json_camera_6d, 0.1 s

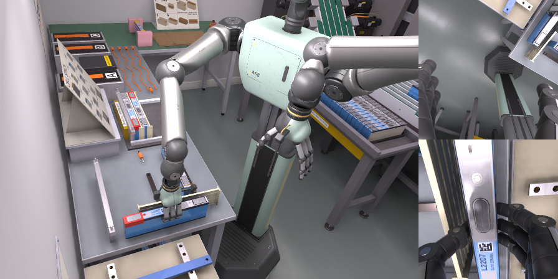R -151 268 1172, -14 75 65, 40 64 -66, 26, tips 0 -27 144, 23 17 147, 0 17 147, -23 17 147. L 208 50 904, -12 77 62, -74 -48 46, 126, tips 0 76 145, 23 -74 147, 0 -74 147, -23 -74 147. Base. Camera 1039, 12 -78 -62
{"right": {"position": [-0.151, 0.268, 1.172], "rotation": [0.907, -0.165, 0.388, 0.398, 0.640, -0.658], "gripper": 0.026, "thumb": [0.000, -0.027, 0.144], "index": [0.023, 0.017, 0.147], "middle": [0.000, 0.017, 0.147], "ring": [-0.023, 0.017, 0.147]}, "left": {"position": [0.208, 0.050, 0.904], "rotation": [-0.657, 0.408, -0.635, -0.745, -0.484, 0.460], "gripper": 0.126, "thumb": [0.000, 0.076, 0.145], "index": [0.023, -0.074, 0.147], "middle": [0.000, -0.074, 0.147], "ring": [-0.023, -0.074, 0.147]}, "base": [0.000, 0.000, 0.000]}

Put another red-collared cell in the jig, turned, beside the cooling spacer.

{"right": {"position": [-0.149, 0.255, 1.161], "rotation": [0.907, -0.162, 0.389, 0.396, 0.642, -0.656], "gripper": 0.011, "thumb": [0.000, 0.007, 0.128], "index": [0.023, -0.004, 0.138], "middle": [0.000, -0.002, 0.139], "ring": [-0.023, -0.001, 0.139]}, "left": {"position": [0.209, 0.050, 0.905], "rotation": [-0.656, 0.407, -0.635, -0.745, -0.484, 0.459], "gripper": 0.126, "thumb": [0.000, 0.076, 0.145], "index": [0.023, -0.074, 0.147], "middle": [0.000, -0.074, 0.147], "ring": [-0.023, -0.074, 0.147]}, "base": [0.000, 0.000, 0.000]}
